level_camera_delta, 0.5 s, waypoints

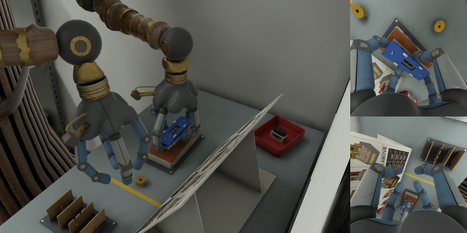R -106 520 501, 22 96 -19, -44 27 86, 51, tips 0 -36 179, 35 0 178, 0 35 178, -36 0 179. L 13 619 754, 0 100 0, -84 0 54, 43, tips 0 31 179, 77 0 179, 0 -31 179, -77 1 179. Base. Camera 1485, 1 60 80, 100 -2 0

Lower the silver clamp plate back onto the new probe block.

R499501501500500501499t500500500i500500500m500500500r500500500 L500502500500499500485t501490496i483503499m500513494r515502499 B500500500
